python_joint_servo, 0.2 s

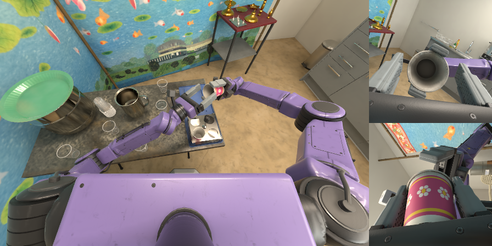R joints 77 42 76 74 157 118 -64, 463 -105 290, -49 80 35, -18 30 -94, 67. L joints 24 30 123 127 -25 27 63, 453 -87 302, 63 -76 12, -76 -58 29, 83. Torso joints 752. Base. Head 0 63. Camera 112 0 698, 45 0 -89, 0 -100 0
right.servo_j([1.347, 0.732, 1.322, 1.295, 2.734, 2.055, -1.111])
right.gripper.move(0.067)
left.servo_j([0.424, 0.517, 2.145, 2.208, -0.432, 0.472, 1.093])
left.gripper.move(0.083)
torso.move(0.752)
base.move(0.000, 0.000, 0.000)
head.move(-0.003, 1.106)

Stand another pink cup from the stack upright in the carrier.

right.servo_j([1.348, 0.732, 1.322, 1.297, 2.735, 2.052, -1.110])
left.servo_j([0.449, 0.460, 2.127, 2.135, -0.429, 0.454, 1.094])
